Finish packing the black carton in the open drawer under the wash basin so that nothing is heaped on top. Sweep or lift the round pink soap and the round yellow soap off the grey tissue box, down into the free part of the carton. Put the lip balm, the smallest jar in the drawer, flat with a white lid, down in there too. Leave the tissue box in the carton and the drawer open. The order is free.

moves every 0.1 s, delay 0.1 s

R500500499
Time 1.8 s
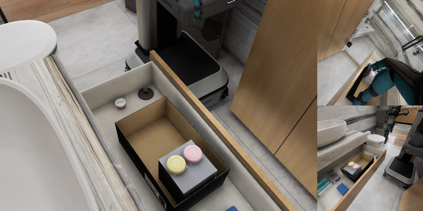C553 R522610417500600500552500414080t513490603i518589604m503590605e535540507

R500503494500502499500t500506501i500494501m500494500
R501508485500506497500t500511501i500489501m500488500
R502516470500512495500t500511501i500488501m500488500
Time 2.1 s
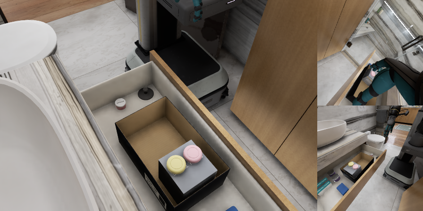C553 R522610417500600500551500414080t513491604i518588605m503589605e534540507

R503524454499519492500t500512500i500489500m500488500
R503532441498525490500t500511500i500489500m500488500
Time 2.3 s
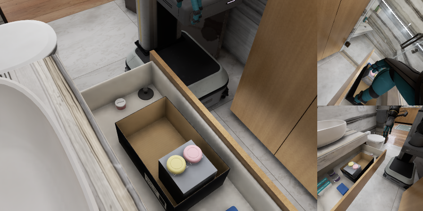C553 R523612413503600500547499412068t513499605i518579606m503580605e534540504

R504536433498528488500t500512500i500489500m500488500
R504540430498530487500t500512500i500489500m500488500
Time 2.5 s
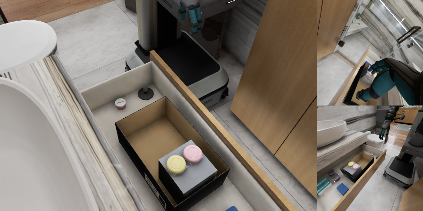C553 R523616405508600499536496407055t513505605i518573606m503573605e532540496

R504541429498531487500t500505500i500498500m500499500
R505542430498531487500t501515498i500492499m500496499
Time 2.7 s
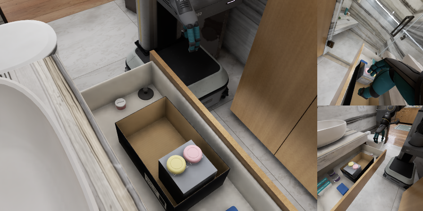C553 R524622393514599497520494402042t513512605i518566606m503566605e530543486

R505542430497531487500t500501500i500497500m500497500
R505542430497531487500t500504499i500494499m500496499
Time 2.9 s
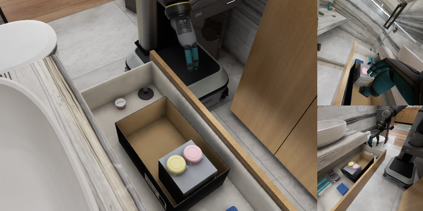C553 R525629382521598493502492400036t513516604i518564606m503565605e528547477

R505543430497532487500t501513497i500489498m500492499
R505543431498532487500t500499500i500501500m500499500
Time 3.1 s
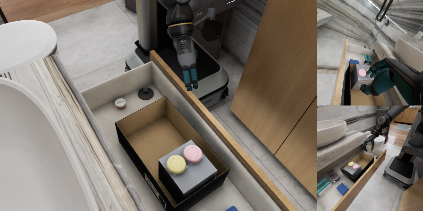C553 R526636371526596488485492401030t513519604i518561605m503562605e528552467

R505544431498532487500
R505542434497530488500
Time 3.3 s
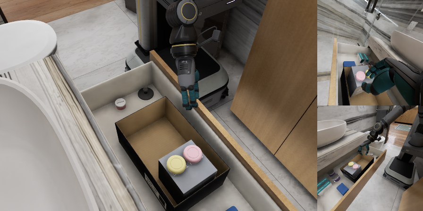C553 R526643359531594483467493406018t514526603i518555604m503558604e531560458

R505539439497527490500
R506533448497523491500
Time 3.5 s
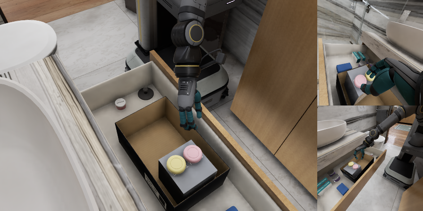C553 R527650348534591477451496413028t513519604i518561605m503561605e537571449

R506528456497520493500
R506522466497514495500
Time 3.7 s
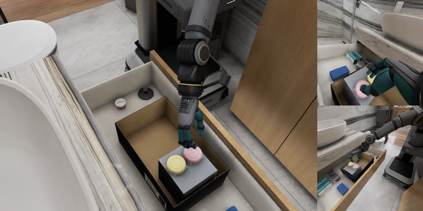C553 R527657337535589470437499422030t513518604i518561605m503561605e545589442

R505517476498509497500
R504511485
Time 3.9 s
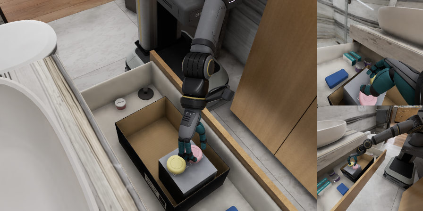C553 R528660333535587467432500427030t513518604i518561605m503561605e545595441

hold
hold
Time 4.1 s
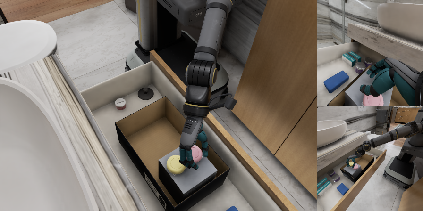C553 R528662330535587465430500429030t513518604i518561605m503561605e544601440

hold
hold
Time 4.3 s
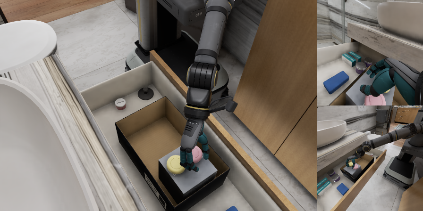C553 R529663329535587465429500429030t513518604i518561605m503561605e543603440

R500500500
hold
R502505499499500499500
R504513498498500498500
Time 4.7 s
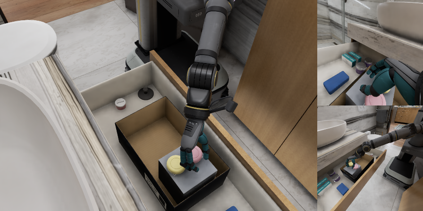C553 R529663329535587464429500429030t513518604i518561605m503561605e543603440

R502518500
R497518504
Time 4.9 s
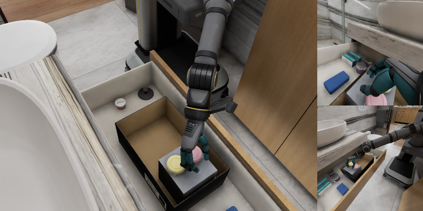C553 R529664329536586464429500429030t513518604i518561605m503561605e543604440

R487512511
R479506517
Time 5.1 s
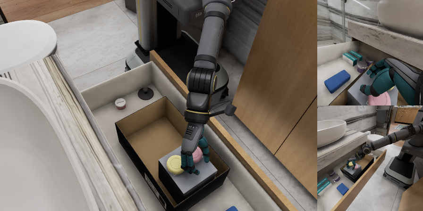C553 R529668329537585463429500429030t513518604i518561605m503561605e543605440

R473502522
R471501525
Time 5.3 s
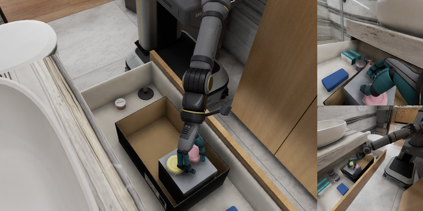C553 R526669331537585463429500429030t513518604i518561605m503561605e542602440

R472498525
R475493524
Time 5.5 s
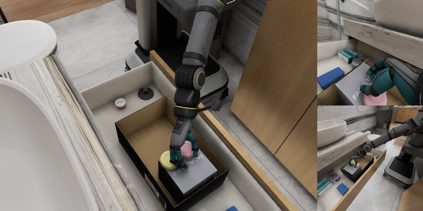C553 R522669335537585462429499430030t513518604i518561605m504561605e540596440

R481487519
R486483514
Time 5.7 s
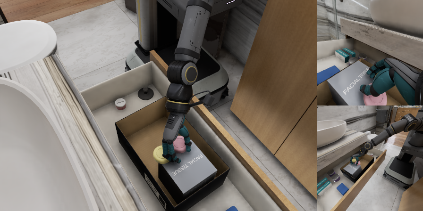C553 R517669339536585462429499430030t513518604i518561605m504561605e535590441

R491485509
hold
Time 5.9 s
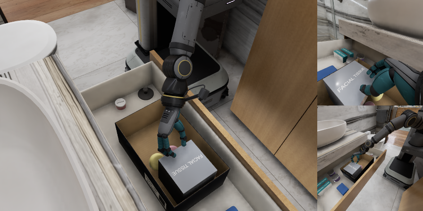C553 R515666341536585462429499430030t513518604i518561605m503561605e531585443

R498496502
hold
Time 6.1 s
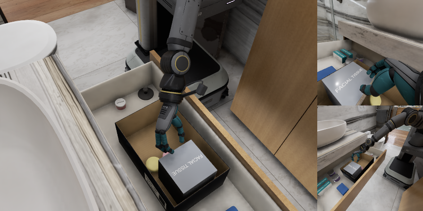C553 R513664343537585463429500429030t513518604i518561605m503561605e530583444

hold
hold
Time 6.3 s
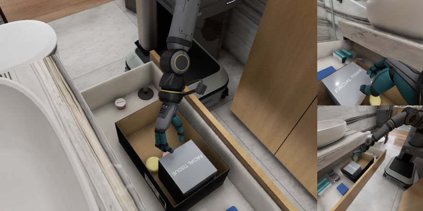C553 R513664343537585463429500429030t513518604i518561605m503561605e530583444

R494500509502501501500t500496500i500504500m500504500
R486500520504503503500t500490500i500509500m500510500
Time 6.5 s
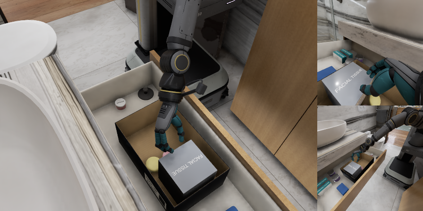C553 R513664343537585463429500429030t513518604i518561605m503561605e530583444

R474499537508505506500t500485500i500514500m500515500
R464499550512507509500t500487500i500512500
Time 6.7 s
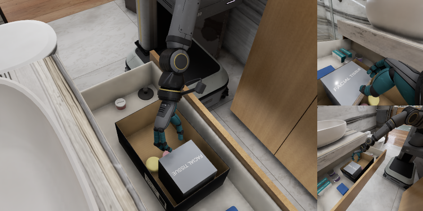C553 R512664345535586464428500430037t513515604i518565605m503564605e530581444

R457500561514508511500
R453501567516509512500
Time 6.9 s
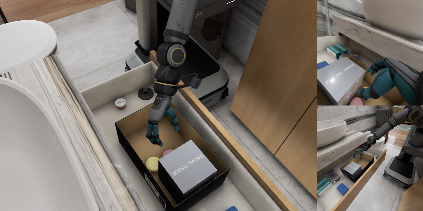C553 R507664352531589467426501433056t513506604i518574605m503574605e531577446

R451502569516510512500
R451504569517510512500e529493506
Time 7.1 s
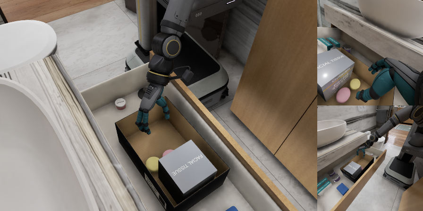C553 R499664362523594474423501436061t513502604i518576605m503576605e534572449

R450508569517511512500e526500502
R451513568517511512500e523507498
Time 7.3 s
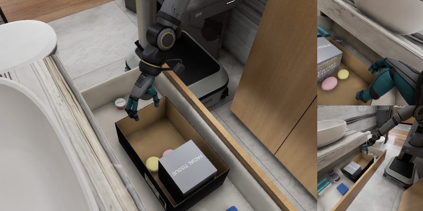C553 R491665374516597481420502441062t513502604i518577605m503576605e538570450

R454521565516510512500e517516493
R457531560516510512500e514527487
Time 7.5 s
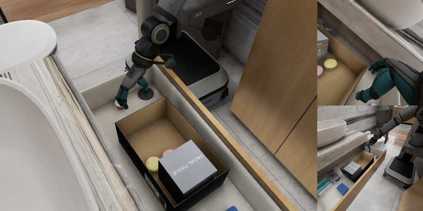C553 R481667388507599491415501447062t513502604i518577605m503576605e542571450

R465542549515509512500
R474550536514508511500
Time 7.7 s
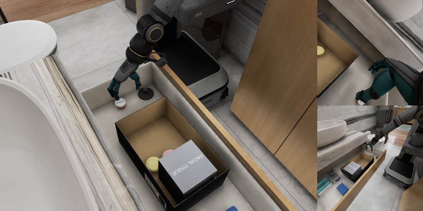C553 R476671396502600497413501450062t513502604i518577605m503576605e543573449

R484552523510505508500
R491547513506503505500
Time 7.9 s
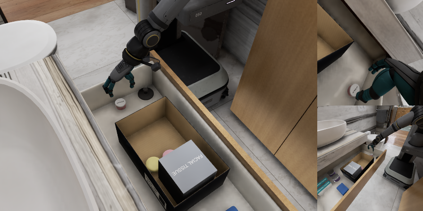C553 R471679403496600506411499455062t513502604i518577605m503576605e546581445

R496538506
R499528503
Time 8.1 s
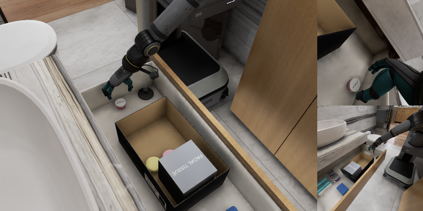C553 R469687406493599510410498457062t513502604i518577605m503576605e547589443

R499516501
hold
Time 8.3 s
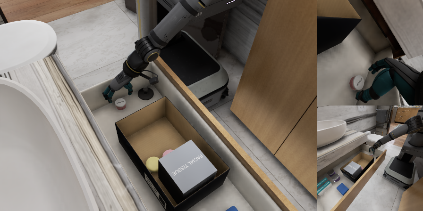C553 R468692406492599511410498457062t513502604i518577605m503576605e546593442

hold
hold
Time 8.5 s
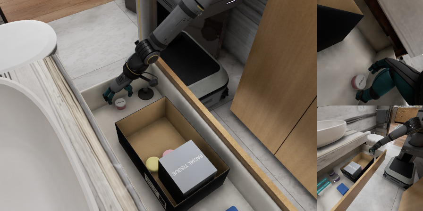C553 R468694406492599511410498457062t513502604i518577605m503576605e545595441

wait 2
R500506500499501499500t500505500i500497500m500497500
R500513500498502499500t500507500i500495500m500495500
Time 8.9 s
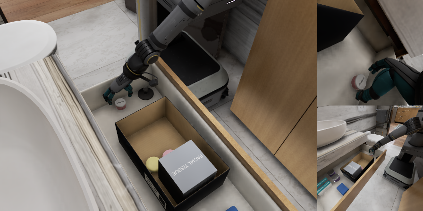C553 R468694406492599511410498457062t513502604i518577605m503576605e545594441

R500519501i500495500m500495500
R500519500498502499500t500506500i500495500m500495500
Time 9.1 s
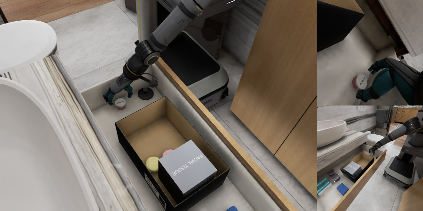C553 R468696406493599510409498458056t513505604i518574605m503574605e544595441

R500516500t500505500i500495500m500495500
R500511500t500505500i500495500m500495500
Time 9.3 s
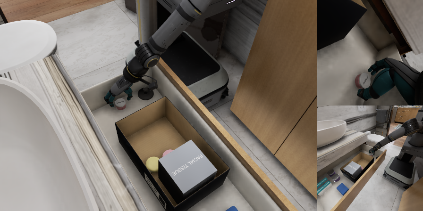C553 R468699407493599510409498459050t513508604i518571605m504571605e543597441

Ri500495500m500495500
Rt499504500i500495500m500495500
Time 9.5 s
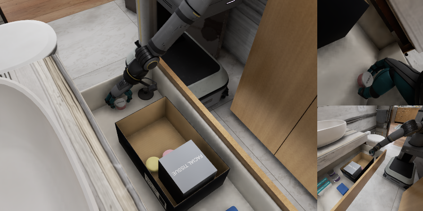C553 R468701406494599509409498459044t513511604i518568605m504568605e542599440

Ri500495500m500495500
Rt500504500i500495500m500495500
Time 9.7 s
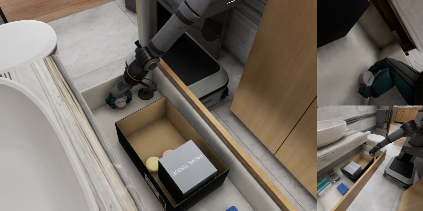C553 R468702407494599509409498459039t513513604i518565605m504565605e542599440

Rt500504500i500495500m500495500
R500498500i500495500m500495500
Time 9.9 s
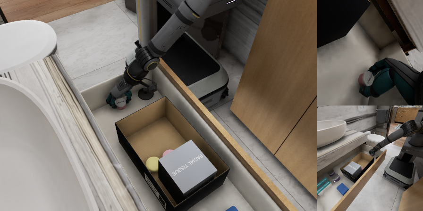C553 R468702407494599509409498459035t513515604i518563605m504562605e542599440

R501489499t500499500i500500499m500495500
R501476498t500502500i500498500m500500499
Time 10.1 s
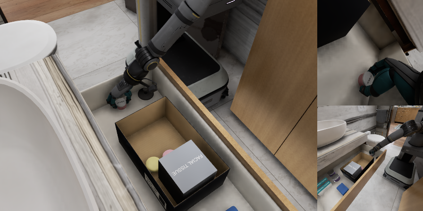C553 R468702407494599509409498459032t513516604i518561606m504560605e542599440

R503457496t501508499i500495499m500500499
R504443493500499500500t501514498i500492499m500499499
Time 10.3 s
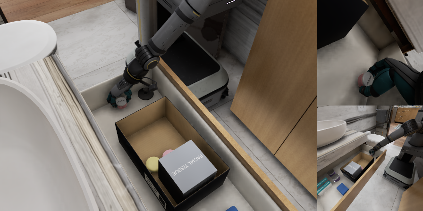C553 R468699406494599509409498459032t513515604i518561605m504559605e543597441

R508434488t501510499i500494499
R512432483t501510498i499493498m500497499
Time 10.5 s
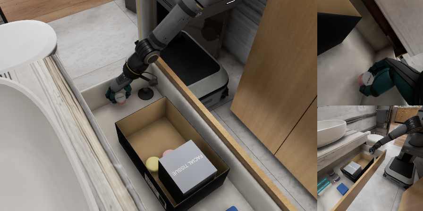C553 R469691405494599509409498459030t513517604i518560605m504560605e546592442

R519436476501499500500t501511498i499491498m500496499
R525442468501498500500t501512497i499490498
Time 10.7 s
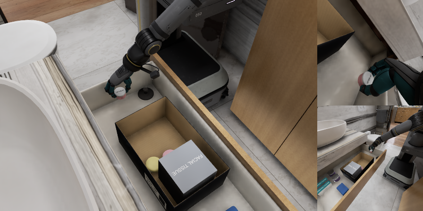C553 R471677402494599508409498458030t513517604i518560605m503559605e553585445

R532454459e531509509
R538466452i500491498
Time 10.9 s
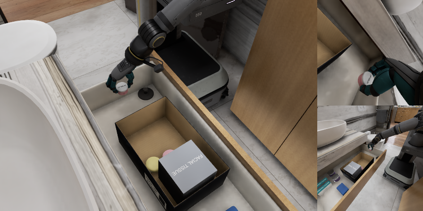C553 R474670399494599509409498458029t513517604i518560605m503559605e556585446

R542482448500499500500
R542496446500498500500
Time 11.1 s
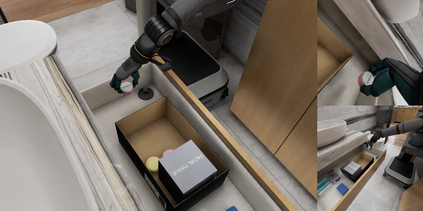C553 R479663391494599509410498457029t513517604i518560605m503559605e560587447

R535513452
R527528460
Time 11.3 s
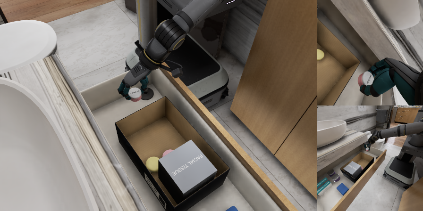C553 R486662383494599509410498456029t513517604i518560605m503559605e562592447

R514545473500498500500
R504557484
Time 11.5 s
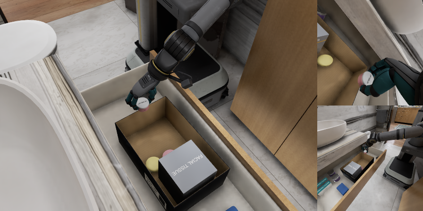C553 R491665375493599509411498455029t513517604i518560605m503559605e562597446

R495565493499498500500
R491566499
